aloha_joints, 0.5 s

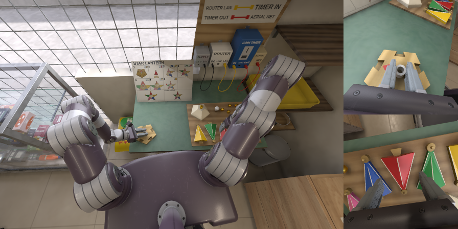R joints 45 62 -11 128 -127 0 88, 295 -418 75, 1 0 -100, 10 100 0, 80. L joints 20 59 43 86 -88 -55 171, 377 107 37, 22 -79 -57, -96 -27 1, 23. Torso joints 781. Base. Camera 9 -12 860, 50 -8 -86, -16 -99 0
[0.341, 1.030, 0.750, 1.496, -1.543, -0.957, 2.983, 0.24, 0.780, 1.088, -0.187, 2.227, -2.224, -0.007, 1.539, 0.85, 0.781, 0.000, 0.000, 0.000]

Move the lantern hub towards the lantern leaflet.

[0.052, 0.932, 0.842, 1.555, -0.977, -1.058, 2.955, 0.21, 0.781, 1.092, -0.193, 2.229, -2.230, -0.008, 1.545, 0.85, 0.781, 0.000, 0.000, 0.000]
